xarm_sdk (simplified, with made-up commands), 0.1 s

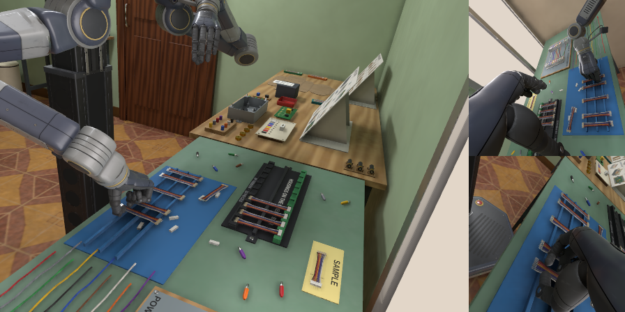R 246 -281 12, 0 2 -100, 4 100 2, 2, tips 18 34 107, 19 59 109, 6 43 67, -10 40 59, -21 40 54. L 249 39 319, 10 -24 -97, -37 89 -26, 96, tips 15 12 123, 21 -106 124, 4 -106 125, -13 -107 122, -28 -104 102. Base. Camera 633 -815 490, -24 87 -44, 94 33 12
right.set_servo_cartesian([246.0, -281.3, 11.7, 179.1, -0.1, 177.8])
right.set_gripper_position(21)
right.move_thumb(17.6, 33.7, 106.5)
right.move_index(19.0, 58.7, 108.6)
right.move_middle(6.2, 43.3, 66.5)
right.move_ring(-9.7, 40.2, 59.2)
right.move_little(-21.1, 39.5, 53.8)
left.set_servo_cartesian([248.7, 39.3, 318.7, -165.2, -0.2, -157.3])
left.set_gripper_position(850)
left.move_thumb(15.1, 12.0, 123.1)
left.move_index(21.1, -105.7, 124.2)
left.move_middle(4.0, -106.2, 125.3)
left.move_ring(-12.5, -106.9, 121.5)
left.move_little(-28.1, -104.4, 102.2)
base.move(0.0, 0.0, 0.0)

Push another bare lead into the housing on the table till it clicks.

right.set_servo_cartesian([246.1, -281.1, 20.2, 179.1, 0.0, 177.7])
right.set_gripper_position(0)
right.move_thumb(17.6, 37.7, 104.5)
right.move_index(19.0, 53.7, 105.6)
right.move_middle(6.2, 43.3, 63.5)
right.move_ring(-9.8, 41.3, 57.0)
right.move_little(-21.1, 40.4, 52.5)
left.set_servo_cartesian([248.5, 39.4, 318.9, -165.1, -0.2, -157.3])
base.move(0.0, 0.3, 0.0)
